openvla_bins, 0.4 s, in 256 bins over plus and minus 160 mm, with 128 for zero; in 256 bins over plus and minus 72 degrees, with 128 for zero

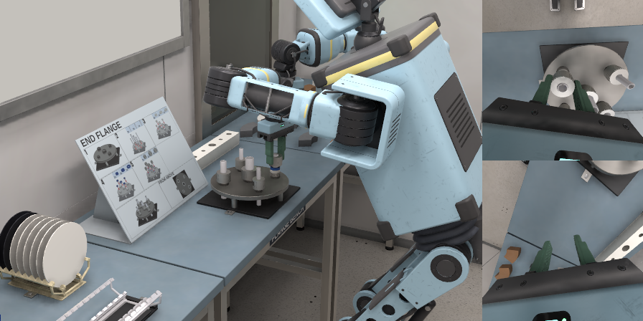R 138 -141 2333, 0 93 37, -95 11 -29, 44. L 100 -8 2145, 0 93 38, -67 28 -68, 40. Base. Camera 908, -1 -93 -37

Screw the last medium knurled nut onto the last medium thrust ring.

128 128 128 128 128 128 101 128 147 136 128 128 128 71 128 128 128
